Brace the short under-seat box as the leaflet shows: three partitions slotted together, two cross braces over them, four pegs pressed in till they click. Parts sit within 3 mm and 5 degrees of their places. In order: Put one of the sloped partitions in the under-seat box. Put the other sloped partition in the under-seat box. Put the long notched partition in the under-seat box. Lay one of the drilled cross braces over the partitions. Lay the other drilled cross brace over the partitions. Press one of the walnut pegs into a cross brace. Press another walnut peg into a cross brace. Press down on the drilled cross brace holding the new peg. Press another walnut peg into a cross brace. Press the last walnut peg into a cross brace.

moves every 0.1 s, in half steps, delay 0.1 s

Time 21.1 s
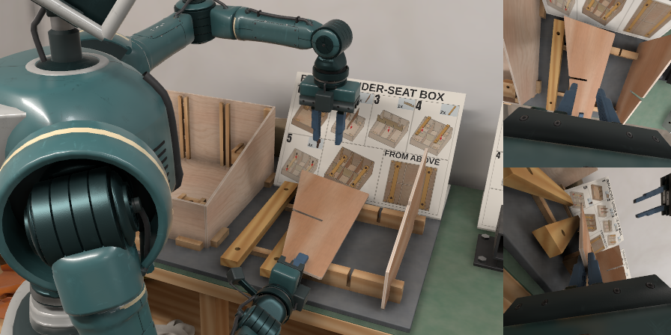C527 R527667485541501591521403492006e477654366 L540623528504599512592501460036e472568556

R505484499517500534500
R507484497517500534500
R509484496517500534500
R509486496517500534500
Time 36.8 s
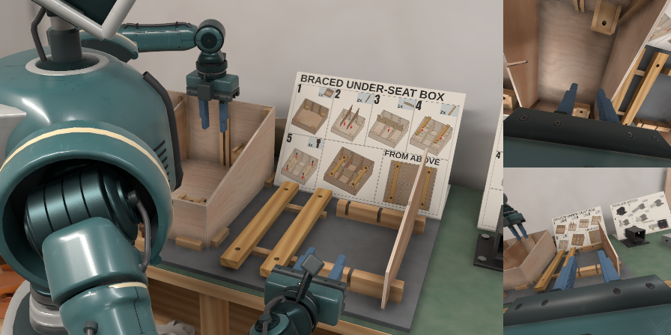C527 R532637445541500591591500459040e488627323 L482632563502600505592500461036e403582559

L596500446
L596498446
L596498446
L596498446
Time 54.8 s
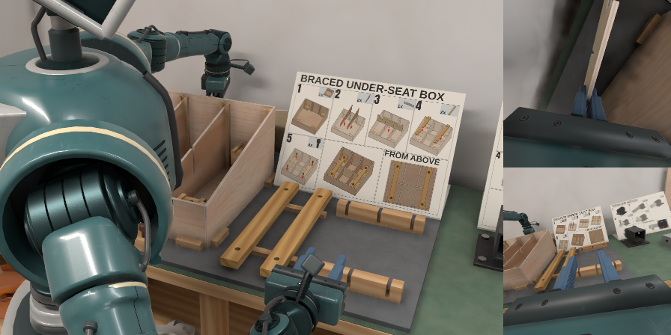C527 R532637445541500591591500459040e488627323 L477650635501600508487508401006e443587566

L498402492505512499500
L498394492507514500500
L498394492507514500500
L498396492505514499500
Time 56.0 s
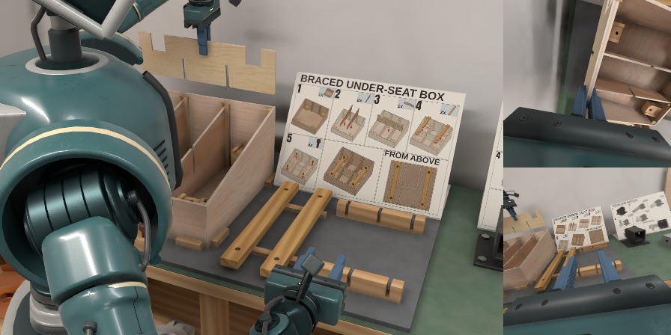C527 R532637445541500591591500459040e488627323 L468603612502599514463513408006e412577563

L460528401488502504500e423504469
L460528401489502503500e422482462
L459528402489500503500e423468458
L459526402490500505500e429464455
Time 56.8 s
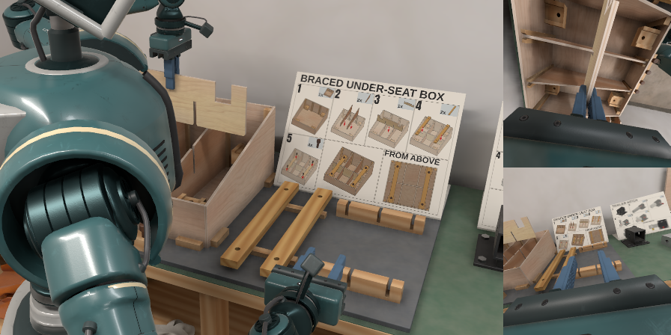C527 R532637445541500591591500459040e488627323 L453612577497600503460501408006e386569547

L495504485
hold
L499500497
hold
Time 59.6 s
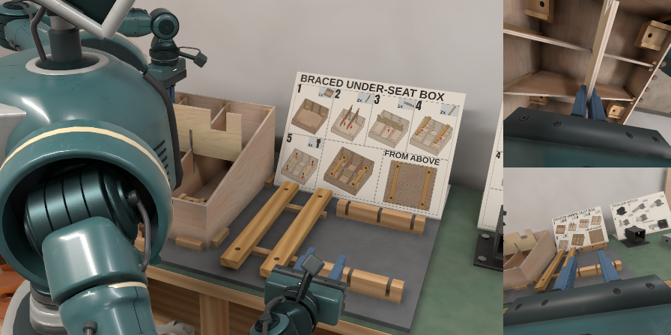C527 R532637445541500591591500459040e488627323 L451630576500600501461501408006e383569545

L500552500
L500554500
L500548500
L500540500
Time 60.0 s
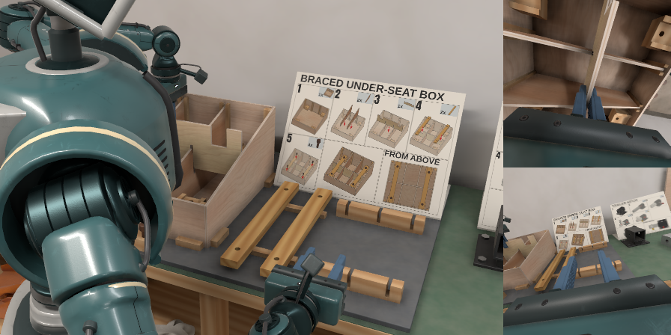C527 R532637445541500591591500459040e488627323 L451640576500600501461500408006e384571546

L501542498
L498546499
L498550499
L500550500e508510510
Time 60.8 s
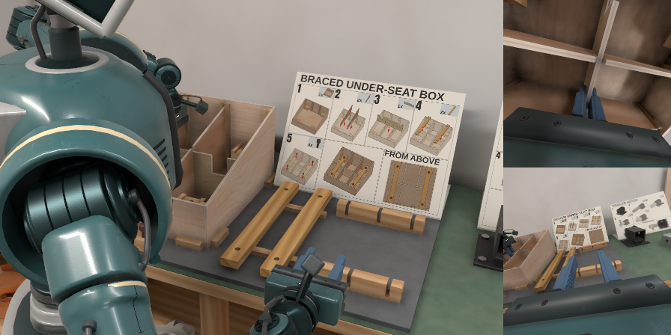C527 R532637445541500591591500459040e487627323 L451657576500600501461501408006e388572549

hold
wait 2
L500502500500500500540
L500502500500500500540
L500502500500500500540
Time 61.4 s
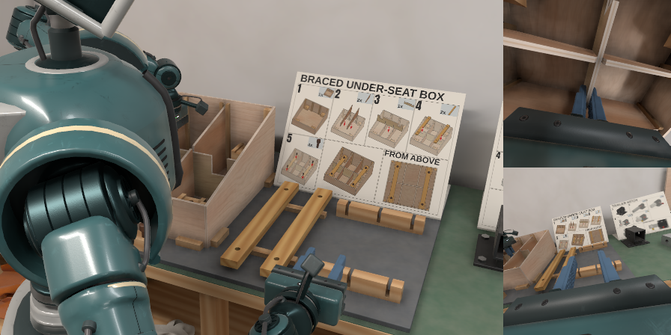C527 R532637445541500591591500459040e487628323 L451658576500600501461501408015e388572549

L500500500500500500540
L500500500500500500536
hold
hold
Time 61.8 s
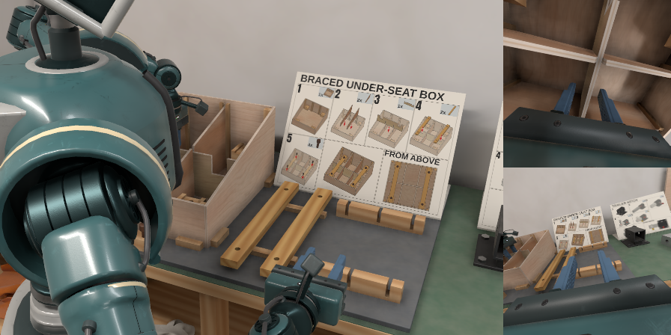C527 R532637445541500591591500459040e487628323 L451658576500600501461501408047e388572549

hold
hold
hold
L500488500
L500466500
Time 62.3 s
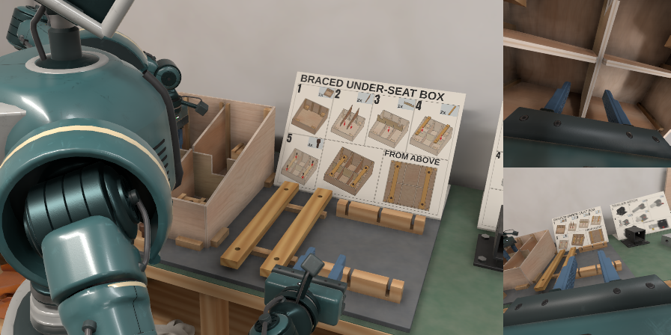C527 R532637445541500591591500459040e487627323 L451658576500600501461501408060e388572549

L500442500
L500424500
L512420496498496499500e489500491
L530426490499488497500
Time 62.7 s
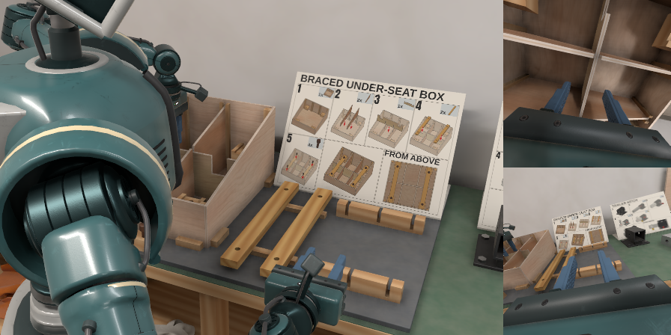C527 R532637445541500591591500459040e487627323 L451647576500600501461501408060e385570547

L553446483502478497500
L571474475502472497500
L582494473500468496500
L588500471501464494500
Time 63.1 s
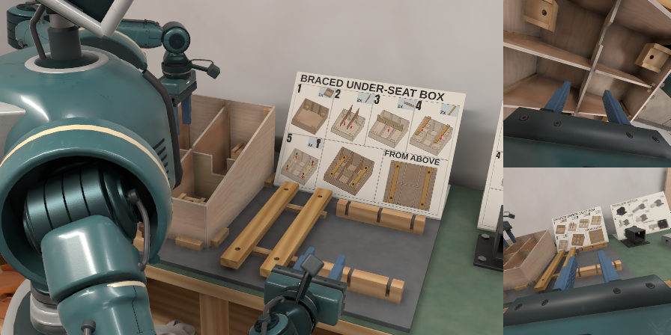C527 R532637445541500591591500459040e487628323 L463635572503600502477502403060e391572552

L586502470503464495500
L586502470504466493500e563518536
L585502472502466492500e566524533
L587500473502464492500
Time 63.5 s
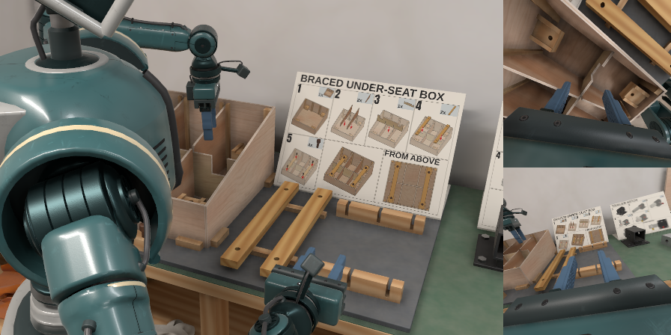C527 R532637445541500591591500459040e487627323 L479636566505600504499505400060e401574558

L585500472501464494500
L585500472501466494500
L585500472501466494500
L585502472503464495500
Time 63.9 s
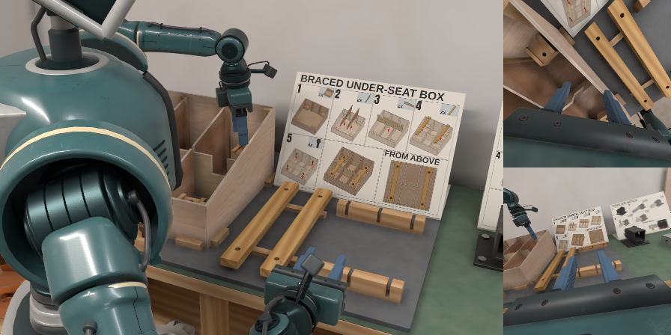C527 R532637445541500591591500459040e488627323 L497636561509599508525505403060e418578564

L585502472504464493500
L583502471502466492500
L583500471502466492500
L585500472503464495500
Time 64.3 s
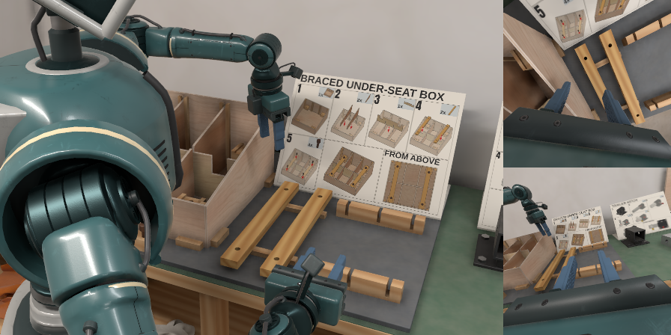C527 R532637445541500591591500459040e488627323 L517636554511599512551505414060e441583566

L585500472503464495500
L585502472502466492500e586506482
L584500474502466492500
L585500472502466492500
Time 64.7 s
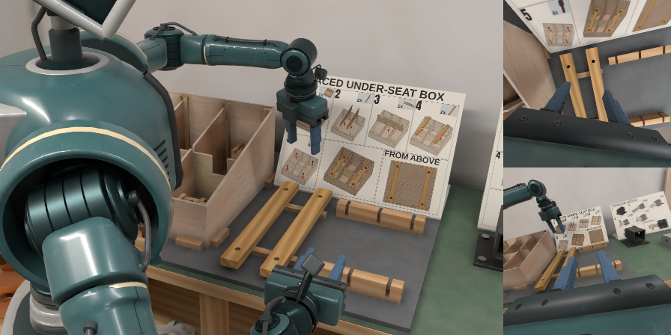C527 R532637445541500591591500459040e488627323 L535636548511598517572504431060e460585562

L583500471504466493500
L583500471504466493500
L577500474501468494500
L565500478501474494500
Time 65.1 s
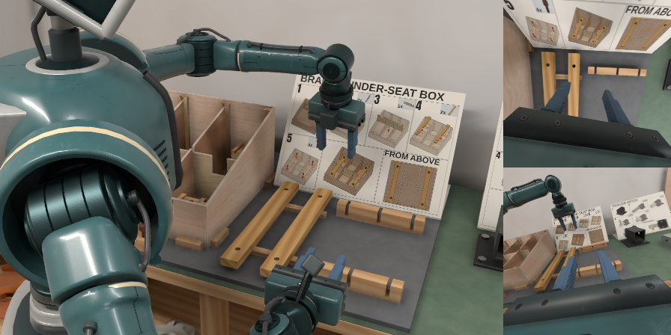C527 R532637445541500591591500459040e488627323 L552636542510597522587502451060e478587553

L544500485502482497500
L520500494
hold
L499500502
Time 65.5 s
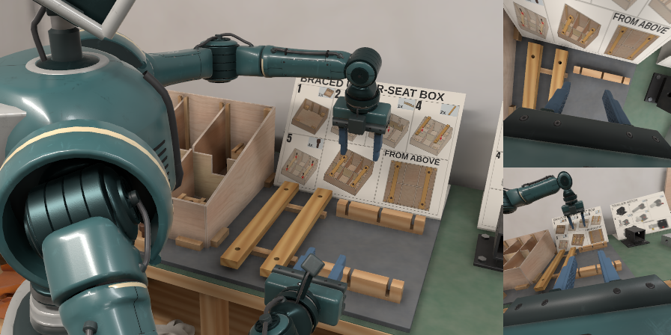C527 R532637445541500591591500459040e488627323 L560636540509597524592501461060e483587549

hold
hold
B497500500
B487500500
B473499500
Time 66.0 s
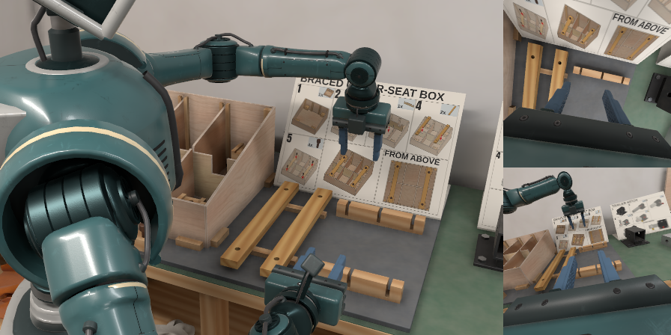C527 R532637445541500591591500459040e487627323 L560636540510597524592500461060e483587549

B458499500
B447499500
B440499500
B437498500
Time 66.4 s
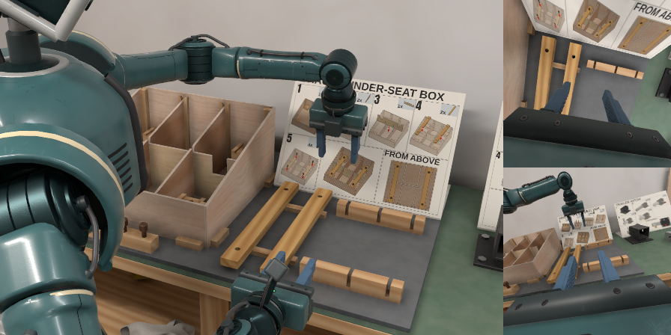C527 R514637441541500591591500459040e466628318 L541636536510597524592500461060e461587545

B438498500
B442499500
B449499500
B460499500
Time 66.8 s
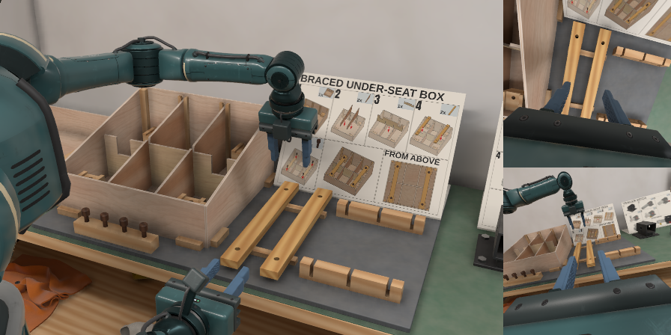C527 R491637435541500591591500459040e447628314 L519636530510597524592500460060e442587540

B473499500
B488500500
hold
hold
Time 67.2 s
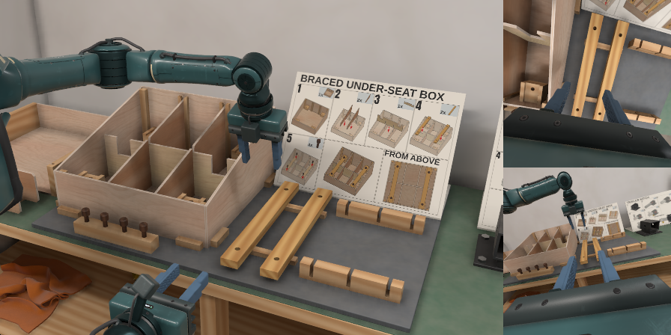C527 R479637432541500591591500459040e435627311 L506636528510597524592500460060e430587537

hold
hold
hold
hold
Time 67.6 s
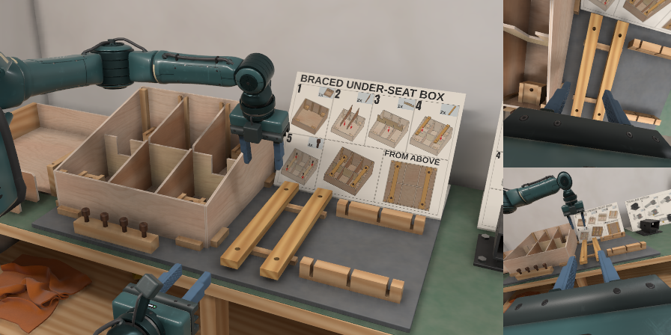C527 R479637433541500591591500459040e435627311 L507636528510597524592500461060e430587538

L497518505
L493536508499498497500
L493560508
L498574503
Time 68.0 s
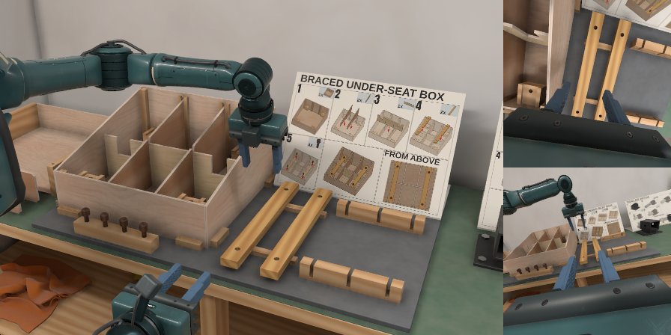C527 R479637433541500591591500459040e435628311 L506640529510597523592500461060e429589538

L500584500
L501584498
L500574500
L500564500e502520492
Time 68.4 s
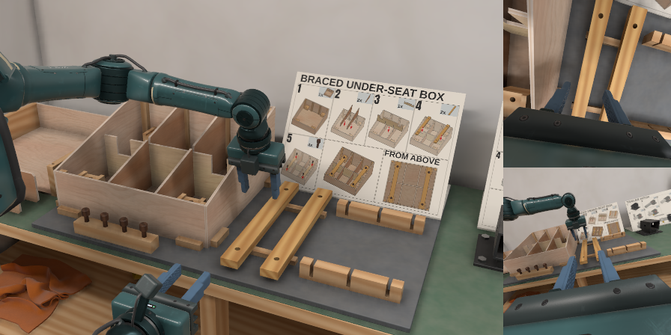C527 R479637433541500591591500459040e435627311 L506658529510597523592499461060e429597536

L500558500
L500554500
L498552499
L500544500
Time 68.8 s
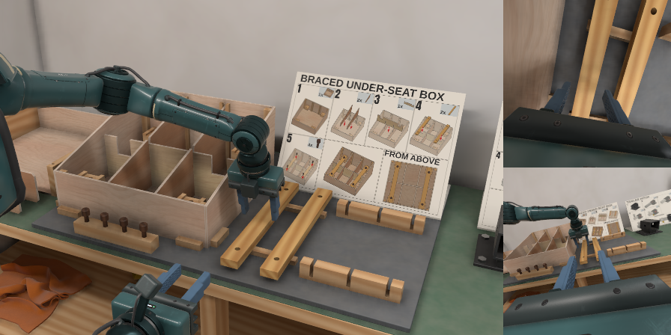C527 R479637433541500591591500459040e435627311 L506670529510597523592499461060e430602534

L500528500
L500510500
hold
hold
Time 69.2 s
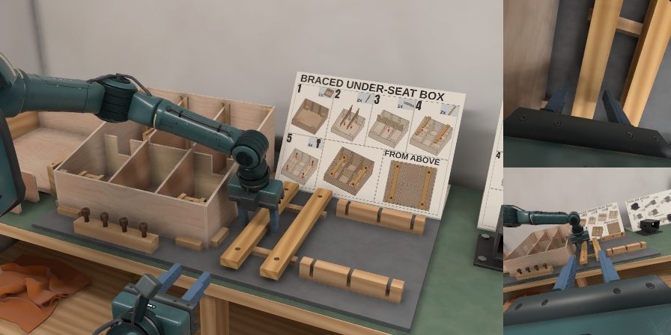C527 R479637433541500591591500459040e435627311 L506675529511597524592499461060e430603534

hold
L500500500500500500460
L500500500500500500460
L500500500500500500460
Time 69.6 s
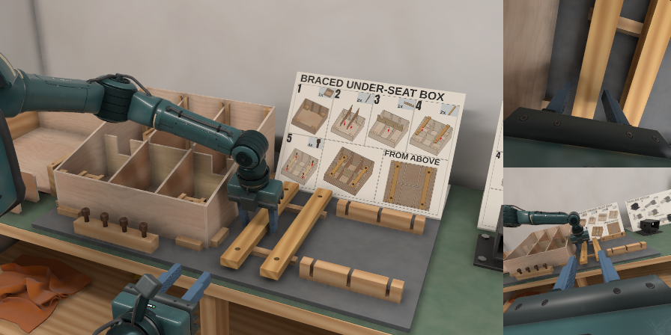C527 R479637433541500591591500459040e435627311 L506675529511597524592499461048e430603534

L500500500500500500460
L500500500500500500461
hold
L500490500
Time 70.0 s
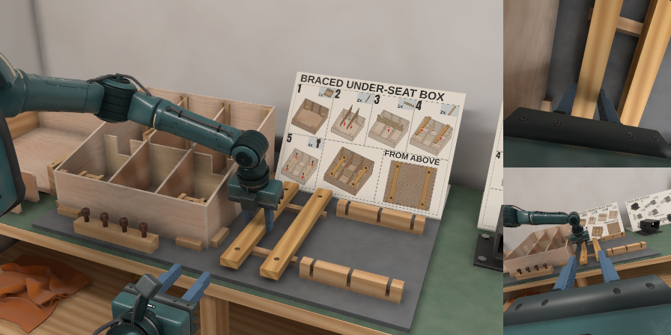C527 R479637433541500591591500459040e435628311 L506675529511597524592499461037e430603534

L500472500
L502448501501500498500
L501428503504500498500
L504412505508500498500e499460513
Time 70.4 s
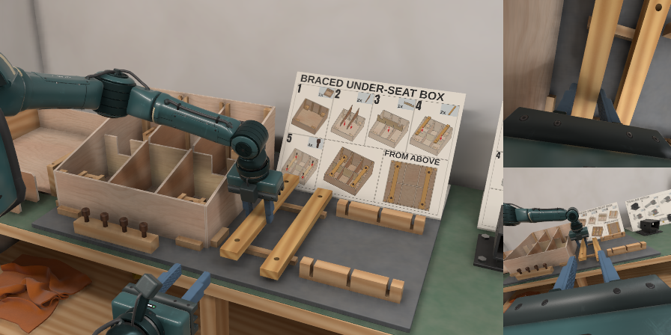C527 R479637433541500591591500459040e435628311 L506666529512596524592499461037e429600536

L505398508511500497500e502452513
L502390508514500497500
L498386511515500495500
L480398521512500496500
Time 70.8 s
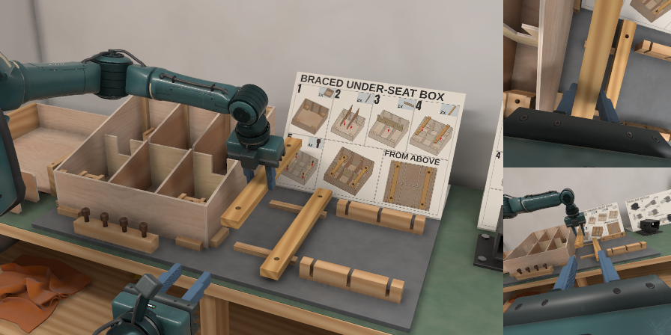C527 R479637433541500591591500459040e435628311 L506647531514594532592500461037e429592538

L450422535509500496500
L423452549505500499500
L408478554
L403494556e401486543
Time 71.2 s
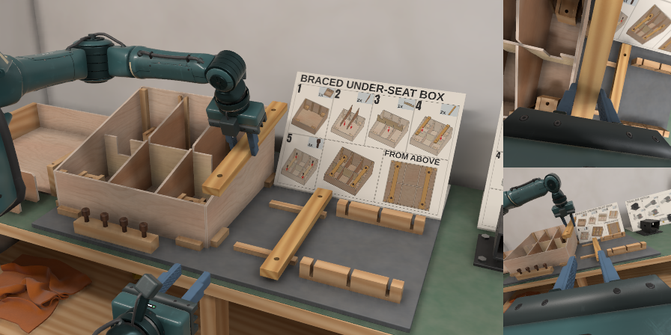C527 R479637433541500591591500459040e435628311 L495632538516591537592500461037e419586545

L401502555e396484537
L400500554
L400500554
L401500555
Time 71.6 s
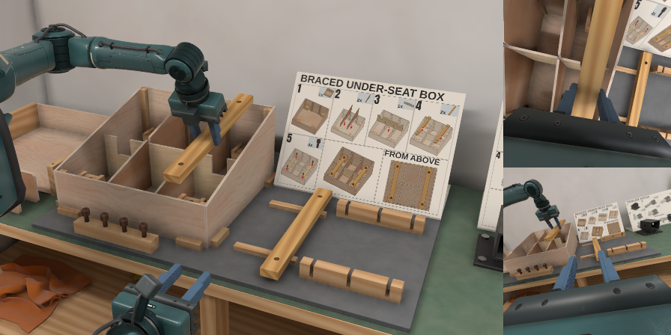C527 R479637433541500591591500459040e435628311 L471632551516591537592500461037e391583554

L401500555
L401500555
L401498555
L401498555
